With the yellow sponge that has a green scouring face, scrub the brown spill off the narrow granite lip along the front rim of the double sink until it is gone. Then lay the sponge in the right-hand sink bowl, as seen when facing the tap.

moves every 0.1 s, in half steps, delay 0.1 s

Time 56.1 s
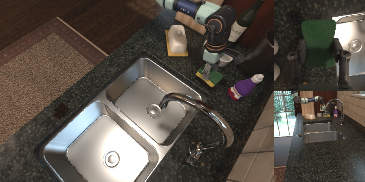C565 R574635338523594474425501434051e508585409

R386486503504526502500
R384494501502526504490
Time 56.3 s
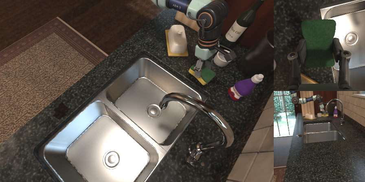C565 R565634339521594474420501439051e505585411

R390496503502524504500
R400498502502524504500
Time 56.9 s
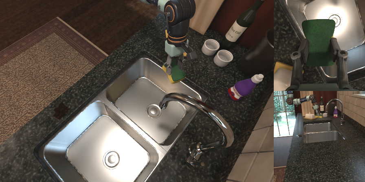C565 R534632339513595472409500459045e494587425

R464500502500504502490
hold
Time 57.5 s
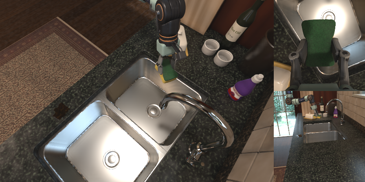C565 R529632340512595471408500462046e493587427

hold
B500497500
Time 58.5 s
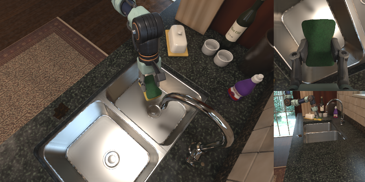C565 R509632317512595471407500462046e475587406

B500436498
B500441498
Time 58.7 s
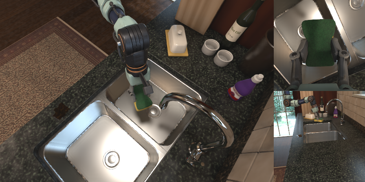C565 R499632306512595471407500463046e466587396

B500450498
B500461499
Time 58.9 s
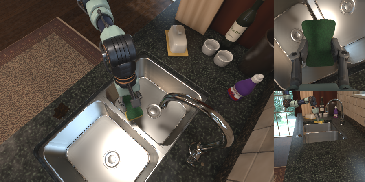C565 R489632295512595471407500463046e454587383

B500473499
B500487499
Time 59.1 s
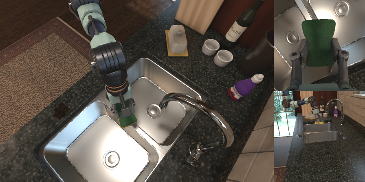C565 R485632290512595471407500463046e450587378

hold
hold
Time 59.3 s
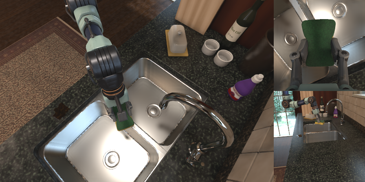C565 R484632290512595471407500463046e449587377

hold
hold
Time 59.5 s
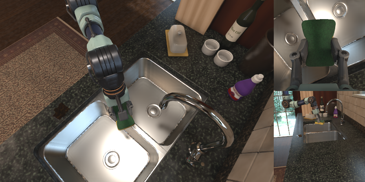C565 R484632290512595471407500463046e449587377

hold
R480502509500504500500
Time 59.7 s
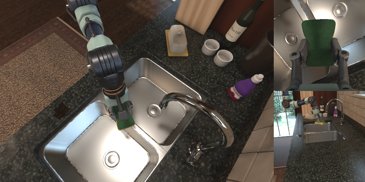C565 R484632290512595471407500463046e449587377

R458504517502510498500
R443506524502520498500
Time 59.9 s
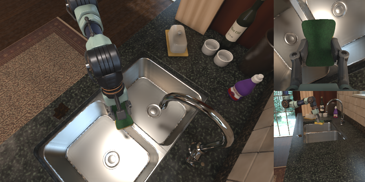C565 R482633291511595471406500465046e449587378

R443506522502528498500
R441506524504534500500
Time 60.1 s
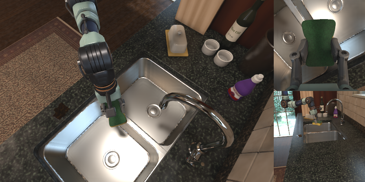C565 R476633293510595471404502472046e448587382

R437506524504536502500
R437508524502538502500
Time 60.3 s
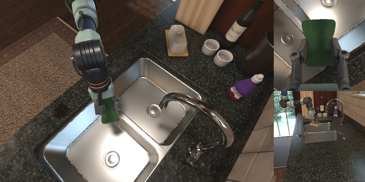C565 R468634297506596471401502488046e447586387

R437508526502538502500
R435506526502538502500
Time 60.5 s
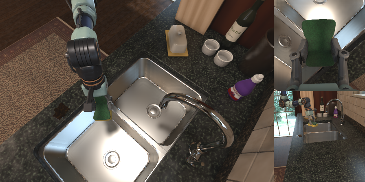C565 R463635299503596471400502498046e447586389

R435506526500538502500
R437506524498538504500
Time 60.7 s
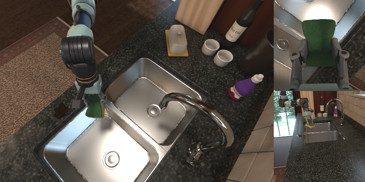C565 R455635302498596472401502514046e448585394

R437506524498538506500
R437508524498538506500
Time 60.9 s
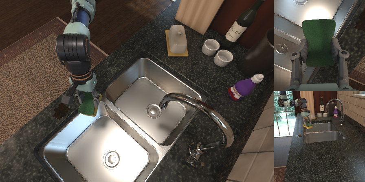C565 R450636304494596472403501524046e448585396

R437510524498536506500
R439512520498536506500
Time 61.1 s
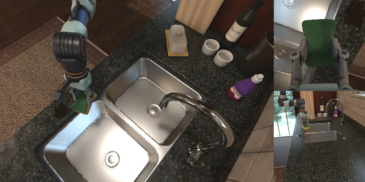C565 R444637307489595472407500537046e450584399

R443514518496534504500
R452518513496530504500
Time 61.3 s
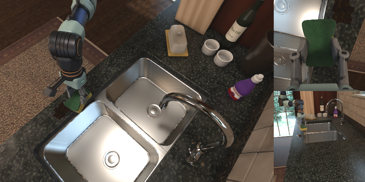C565 R438638309484595473412499548046e451583400

R456522513496528504500
R460528507496524502500
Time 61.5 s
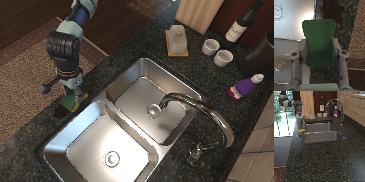C565 R432640310480594474419499559046e454583401

R462534505496518500500
R466536499498512500500
